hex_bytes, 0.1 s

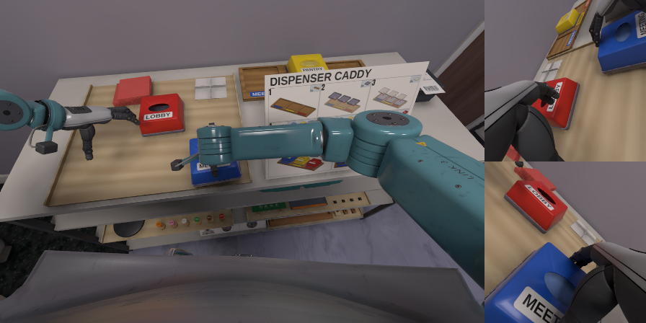R -88 495 319, -3 100 3, -18 -3 98, 96, tips 16 -22 117, 21 115 119, 4 116 120. L -351 443 331, 0 100 0, -58 0 -82, 96, tips 13 27 114, 21 -122 114, 4 -122 115. Base. Camera 566, 0 86 51, 100 0 0

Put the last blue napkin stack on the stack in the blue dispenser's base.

8018097C5800800800000800800800800800800800800800800800800800800800000800800800800800800800800800800800800
